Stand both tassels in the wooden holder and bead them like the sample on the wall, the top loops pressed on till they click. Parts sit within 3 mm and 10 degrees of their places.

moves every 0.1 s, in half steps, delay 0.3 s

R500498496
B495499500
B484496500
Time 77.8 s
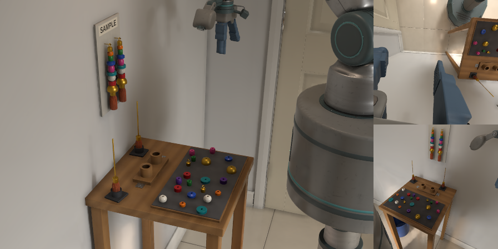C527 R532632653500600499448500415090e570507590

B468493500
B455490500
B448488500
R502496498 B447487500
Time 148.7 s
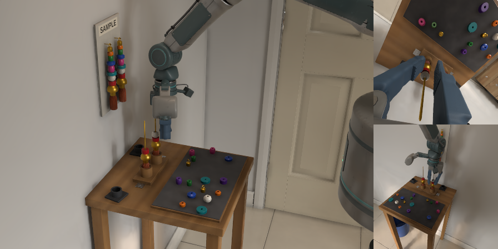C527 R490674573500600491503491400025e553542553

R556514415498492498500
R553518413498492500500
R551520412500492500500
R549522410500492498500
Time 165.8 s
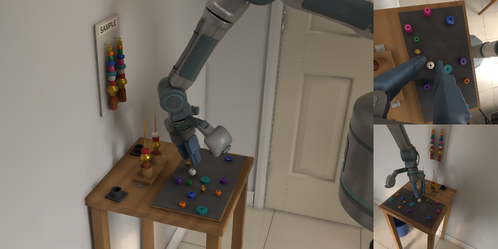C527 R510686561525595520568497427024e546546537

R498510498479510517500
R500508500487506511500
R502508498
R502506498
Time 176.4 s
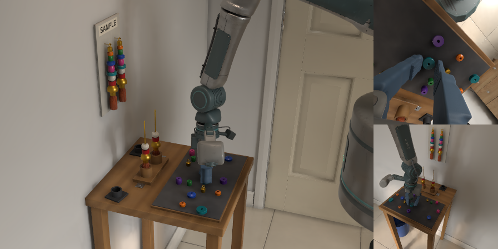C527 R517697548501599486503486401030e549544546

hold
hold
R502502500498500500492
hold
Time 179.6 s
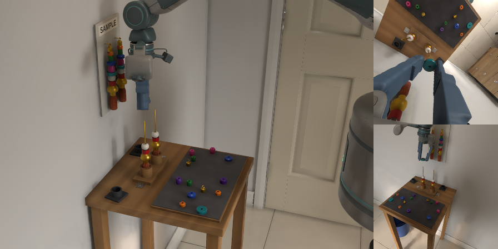C527 R472641557501599486502486401027e553532542

hold
R504496500
hold
hold
hold
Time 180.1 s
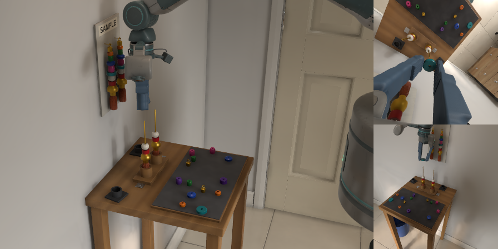C527 R472641557501599486502486401027e553533542

R504510500
R506524498
R504534498
R502532500
R504526500
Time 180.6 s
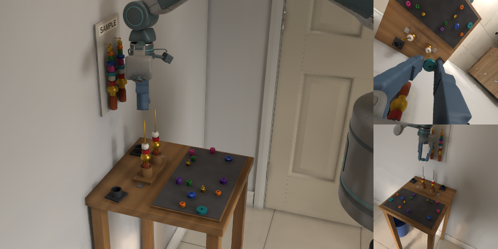C527 R472643557501599486502486401027e552534542

R504522500
R504518502
R502520502
R502530500
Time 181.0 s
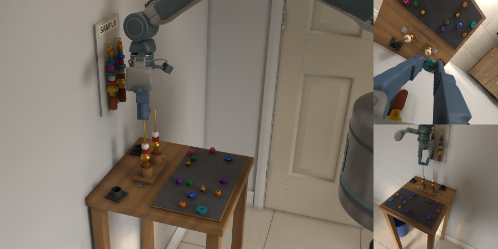C527 R472650557501599486502486401027e551537542

R504544500
R504550500500500502500
R502550500
R502546500
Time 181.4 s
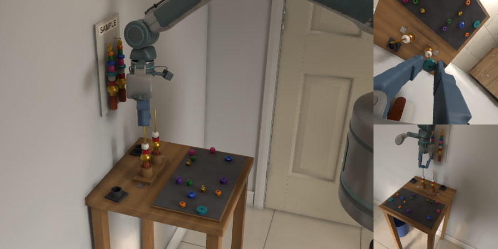C527 R472655557501599486502486401027e549540543

R504540500
R504526500
R504512502
hold
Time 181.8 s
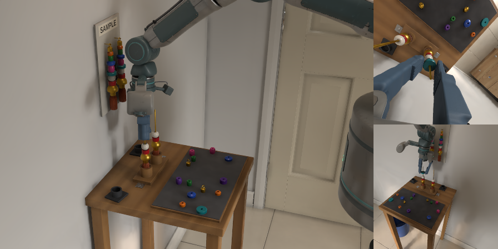C527 R472666557500599486502486401027e547547543

hold
hold
R502498500500500500510
R502498500500500500504
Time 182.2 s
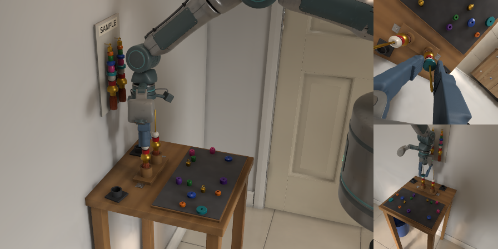C527 R472671557500599486503486401027e546550544

hold
R504496500
R506496498
R512494497
R524492497
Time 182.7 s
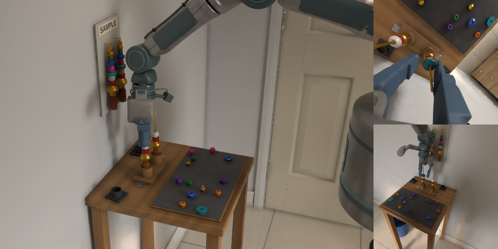C527 R472671557500599486502486401037e546550544

R542490500
R559494491
R573500474
R576508454
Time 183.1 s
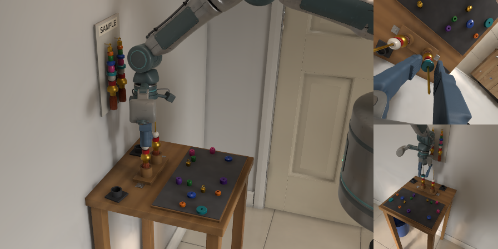C527 R474670556500599486503486401031e547548544

R571514442500496500500
R566518433500492498500
R560522427498492498500
R556524427498492500500
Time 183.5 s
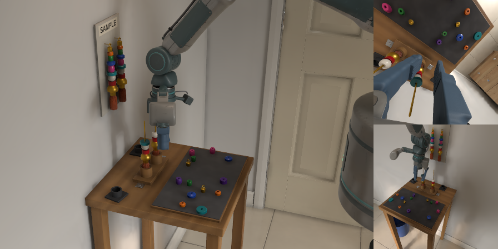C527 R488671551500599486503486401031e551536542

R554528425500492500500
R552530425500492500500
R550534424498492500500
R544536432498492500500
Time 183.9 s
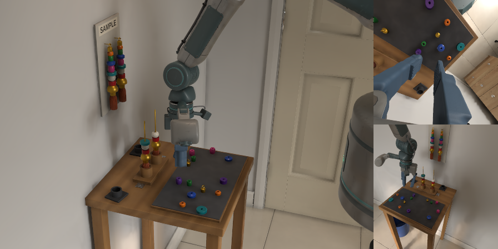C527 R500676536501599486508486401031e551532534

R537536444500492500500
R526532457500492500500
R519528473498492500500
R511520487498494500500
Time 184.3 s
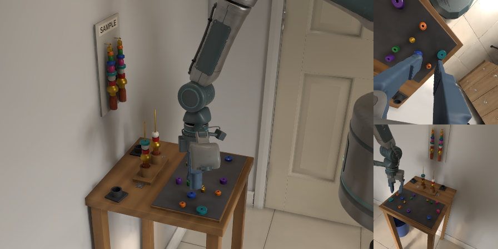C527 R511684519502599487515486402031e549534523

R506514494
R502508496
hold
R502500500
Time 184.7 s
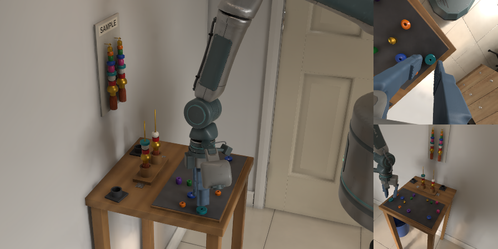C527 R514690513503599486520486403031e547537520

hold
hold
hold
R506506500
R506516500
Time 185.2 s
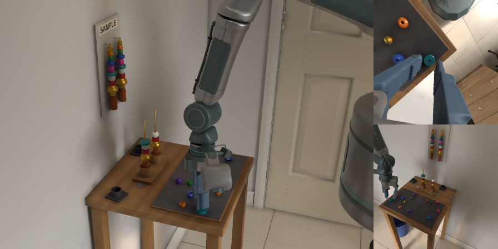C527 R514692513503599486520486403031e546538520

R506522500
R504522500
R504518500
R502512500
R500506500
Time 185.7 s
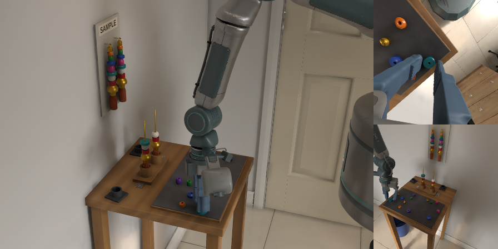C527 R515695513503599486520486403031e545541520

R502502500500500500491
hold
hold
hold
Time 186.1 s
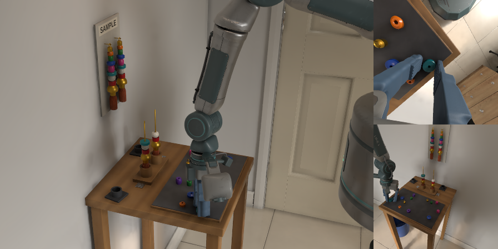C527 R515698513503599487519486403031e544544520

hold
R502492498500500500496
R502482498
R502464500
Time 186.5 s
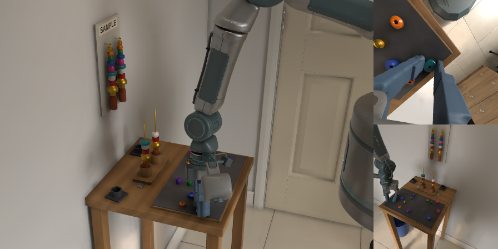C527 R515698513503599486519486403026e544544520

R502446504
R493430520500502500500
R482422537500504500500
R471422555500506500500
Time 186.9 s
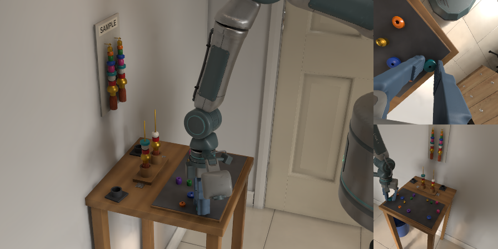C527 R515695513503599487520486403026e545541520

R467426566500506500500
R462432570500506500500
R460434572
R460438574500504500500
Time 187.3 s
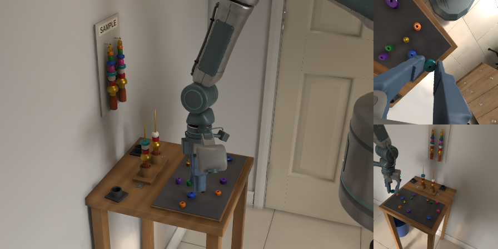C527 R510678522502599486517486402026e552527527

R460438576500506500500
R460442576502506500500
R458442576502506500500
R458444576
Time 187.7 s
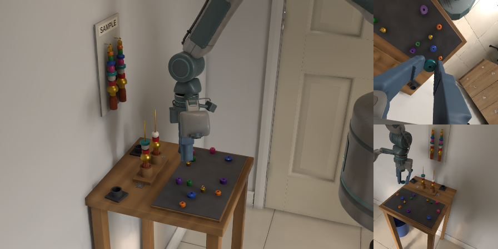C527 R501664537502599486513485402026e556523535

R456446578500504500500
R458450580500506500500
R458452578502506500500
R462460570502506502500
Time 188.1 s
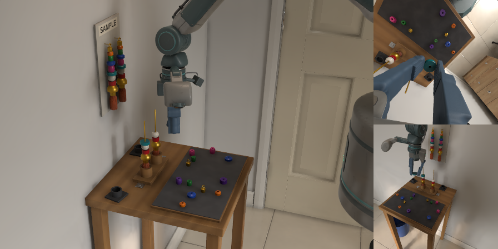C527 R491653554502599486509486401026e558524543

R469468556
R478478541500504502500
R484484531500506500500
R493492520
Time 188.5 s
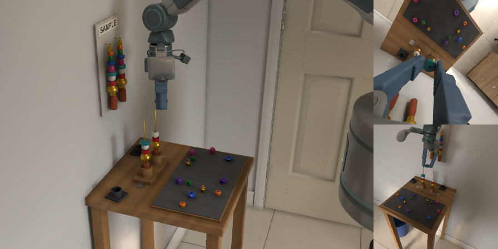C527 R482644569501599486505486401026e557529549

R495496512
R498496506
hold
hold
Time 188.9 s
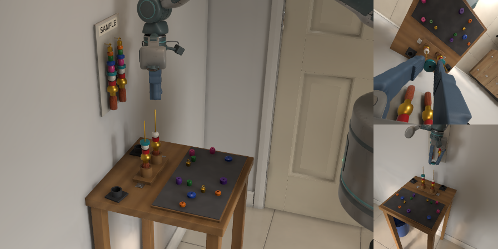C527 R479641575501599486502486401026e556532551

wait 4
R504510502
R504524502
R502534502
R502532500
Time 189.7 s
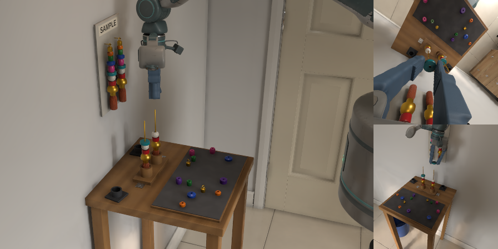C527 R479641576501599486502486401026e556533552

R504528498
R504522498
R502518500
R502520500
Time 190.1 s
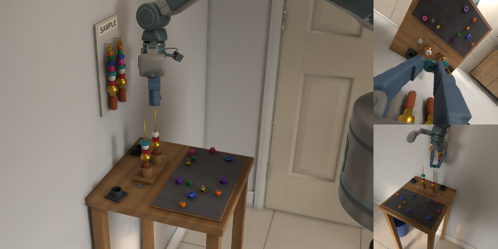C527 R479649576501599486502486401026e554537553

R502532500
R502542500
R502548500
R504550500
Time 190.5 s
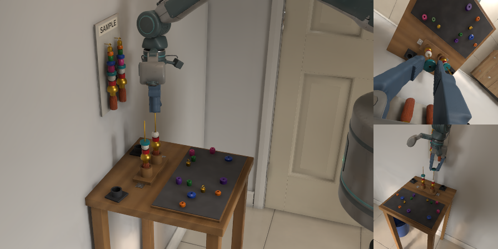C527 R479654576501599486502486401026e553541553

R504546500
R502540500
R502526498
R502514498
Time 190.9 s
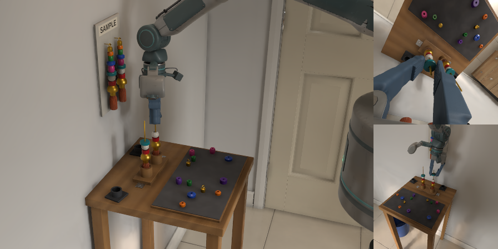C527 R479665576501599486502486401026e551548554

hold
hold
hold
R504498500500500502510
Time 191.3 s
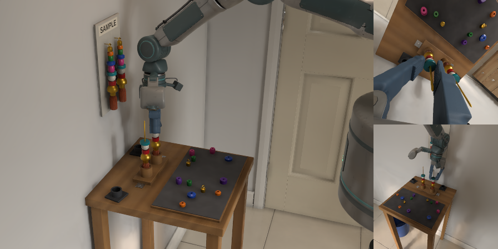C527 R479670576501599486502486401026e550551554

R504498500500500502506
R504496500500500500500
hold
R506496498
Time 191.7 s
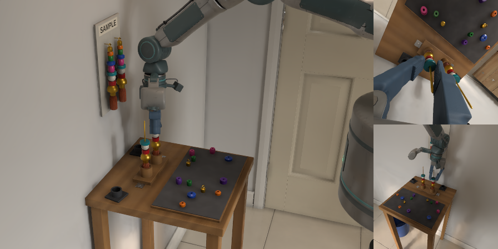C527 R479671576500599486502486401027e550550555

R512496497
R524494497
R540492498
R558494505500500500490
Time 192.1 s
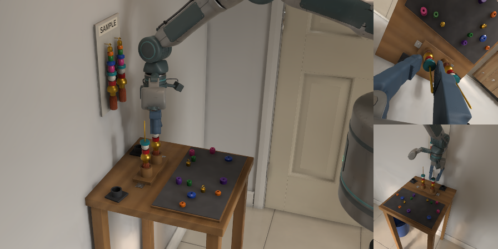C527 R480670576500599486502486401032e550549554

R575500514
R585508522
R585516530502500500500
R582524536
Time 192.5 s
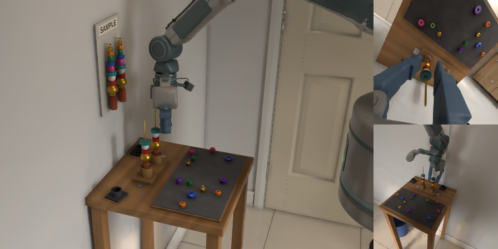C527 R489670576500599486502486401032e553543555

R578530538
R574534538502500498500
R572540538
R564542535502500500500
